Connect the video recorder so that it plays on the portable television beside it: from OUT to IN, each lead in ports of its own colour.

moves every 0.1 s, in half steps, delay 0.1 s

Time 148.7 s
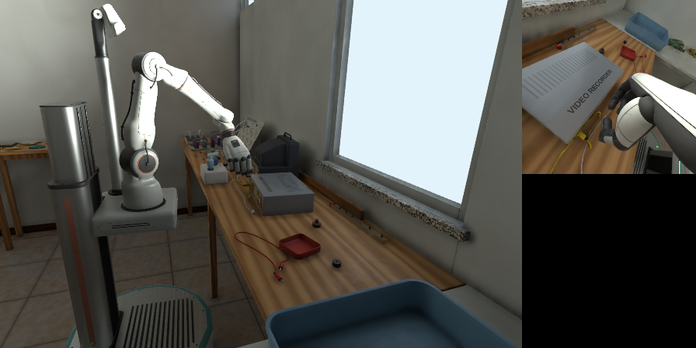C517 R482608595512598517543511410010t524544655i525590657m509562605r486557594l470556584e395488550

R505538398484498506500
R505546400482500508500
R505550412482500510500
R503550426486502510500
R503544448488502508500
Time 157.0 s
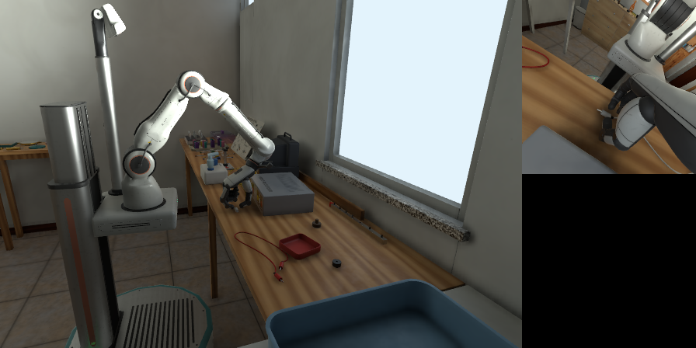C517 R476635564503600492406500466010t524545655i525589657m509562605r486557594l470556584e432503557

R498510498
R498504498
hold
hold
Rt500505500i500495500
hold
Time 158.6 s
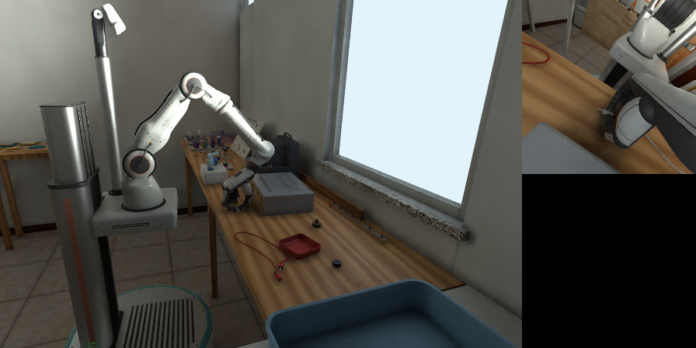C517 R476637564503600492406500466000t525553653i527579655m509561600r486557590l470556580e433504557

R500500498m500500496r500500496
Rt502514494m500500496r499501496l500501497
R498502498m500500496r499501496l500501497
Rm500500496r500501496l500501497
Rm500501496r500501497l500501497
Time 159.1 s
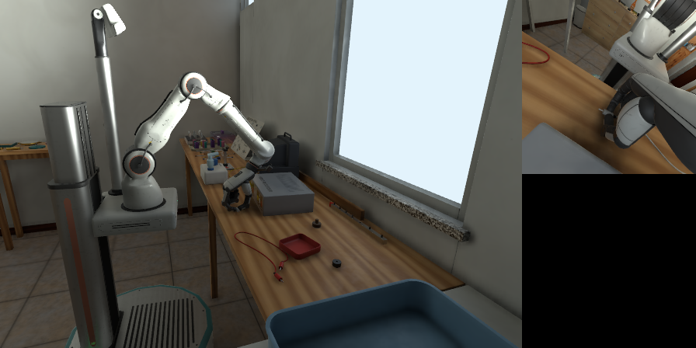C517 R476637563503600492406500466000t524553653i526579655m509561593r486558583l470558575e433504557

hold
Rm500502498r499502498l500501499
hold
hold
R498480500502496496500r500502499
R496462504504492490500
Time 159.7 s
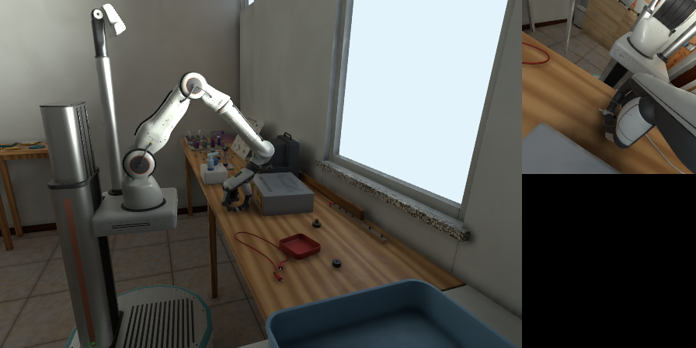C517 R476637563503600492406500466000t524553653i526579656m509564589r486560580l469559573e432503557

R492456510506482484500
R490460516504472482500
R492464522504468480500
R492466524506468482500
R490468522506468482500
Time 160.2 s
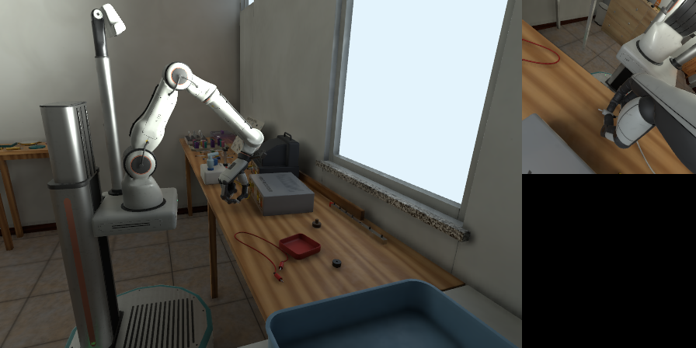C517 R475627568520598499417517447000t524553654i526579656m509564589r486561579l469559572e414493554

R490470522506470482500
R492472526506470484500
R492474526506468484500
R492478530506466484500
R490482532506466484500
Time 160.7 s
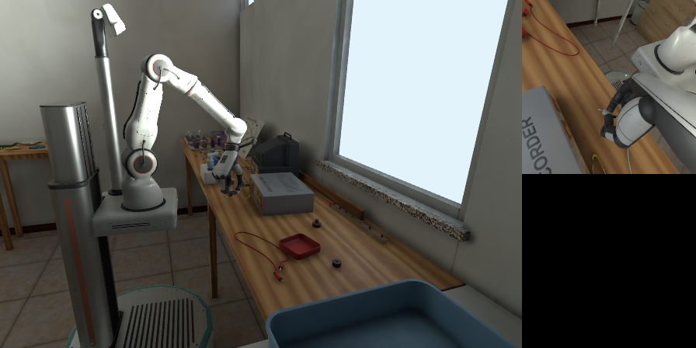C517 R474619576534593512441532426000t524553654i526579656m509564589r486561579l469559572e398488548

R492486534506468486500
R493488536506466486500
R493492538506466488500
R493496540506466488500
R495506542504464490500
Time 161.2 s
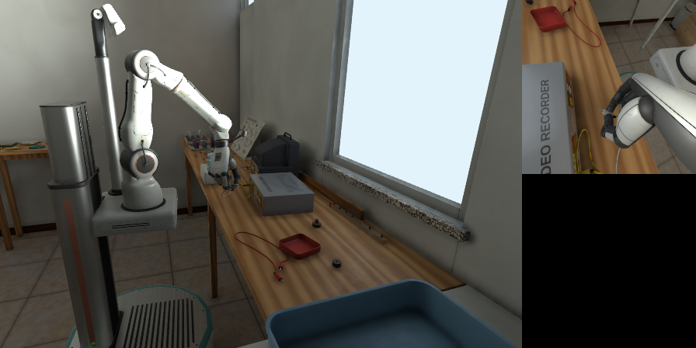C517 R472616588540587529472541414000t524553654i526579656m509564589r486561579l469559572e390486544

R495518542502464492500
R495528542502462494500
R497534540502464494500
R499534538502466496500
R500532534502470498500
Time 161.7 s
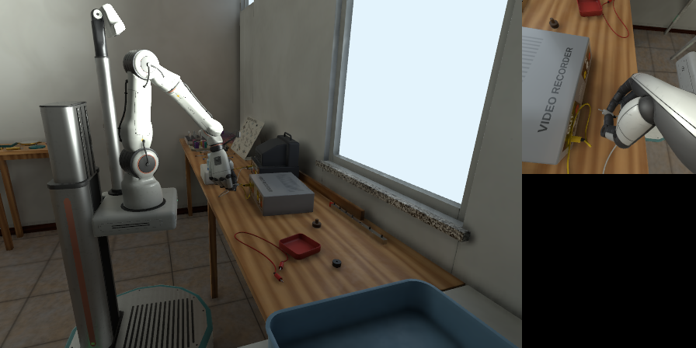C517 R471622600534584542505543410000t524553654i526579656m509564589r486561579l469559572e392487547

R502524528502476498500
R502518518502486498500
R502510508502492500500
R500504502500496500500
hold
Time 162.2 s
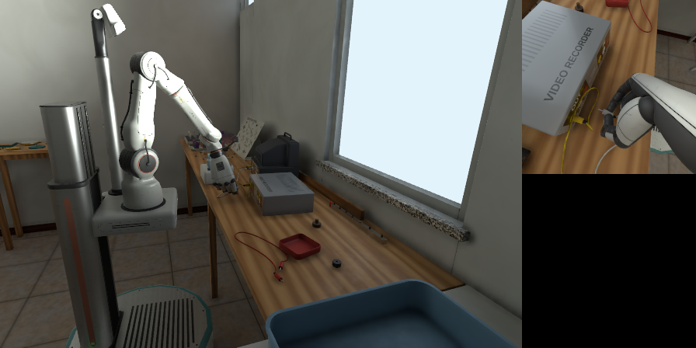C517 R471628607527583548520544412000t524553654i526579656m509564589r486561579l469559572e394488551

hold
hold
hold
R510498500500500510500
R522496502498498518500
R530494506496498526500
